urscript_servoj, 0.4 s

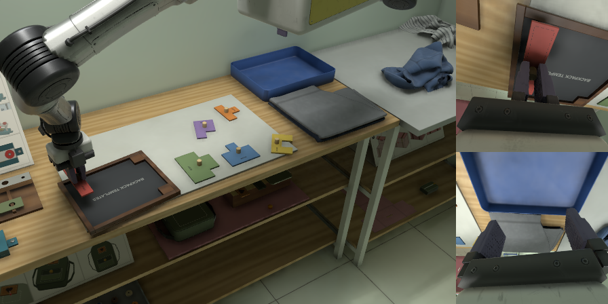R joints -5 51 -11 116 48 -93 26, 351 -400 211, 0 0 -100, 0 -100 0, 94. L joints 23 70 -73 95 59 -45 29, 318 475 81, 3 -1 -100, -8 -100 0, 12. Torso joints 550. Base. Camera -581 831 826, 57 -56 -60, -70 -71 1
servoj([-0.0954, 0.8980, -0.1870, 2.0176, 0.8449, -1.6240, 0.4586]) # right
rq_move(0) # right
servoj([0.4017, 1.2247, -1.2717, 1.6500, 1.0305, -0.7909, 0.5004]) # left
rq_move(222) # left
set_torso([0.550])
set_base([0.000, 0.000, 0.0000])

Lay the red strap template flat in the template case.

servoj([0.3875, 1.2016, -1.2811, 1.5903, 1.0526, -0.7722, 0.4596]) # left
rq_move(255) # left
set_base([0.000, 0.000, 0.0002])
